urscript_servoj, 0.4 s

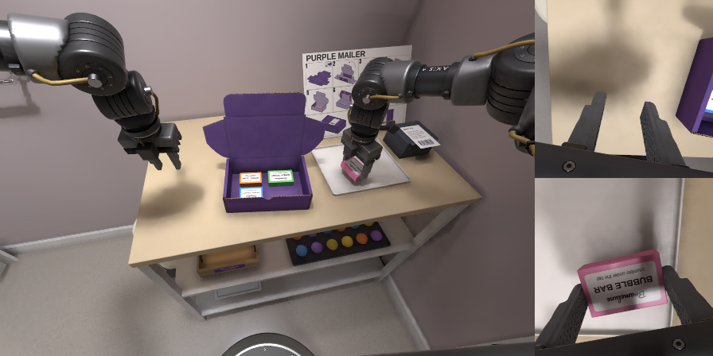R joints 103 26 -123 80 -70 9 32, 609 -312 896, 4 -13 -99, -93 -36 1, 74. L joints 117 29 -117 107 -68 9 -14, 549 218 1002, 17 -1 -99, -2 -100 1, 36. Torso joints 716. Base. Head -4 49. Camera 129 -5 1410, 66 -4 -75, -7 -100 0
servoj([1.7923, 0.4562, -2.1428, 1.3934, -1.2187, 0.1609, 0.5527]) # right
rq_move(83) # right
servoj([2.0373, 0.5024, -2.0351, 1.8736, -1.1830, 0.1566, -0.2475]) # left
rq_move(171) # left
set_torso([0.716])
set_base([0.000, 0.000, 0.0000])
set_head([-0.0652, 0.8487])

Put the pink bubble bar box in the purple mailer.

servoj([1.8349, 0.4588, -2.1288, 1.4016, -1.2592, 0.1904, 0.5471]) # right
rq_move(106) # right
servoj([2.0372, 0.5020, -2.0351, 1.8728, -1.1830, 0.1568, -0.2480]) # left
set_base([0.000, 0.000, -0.0005])
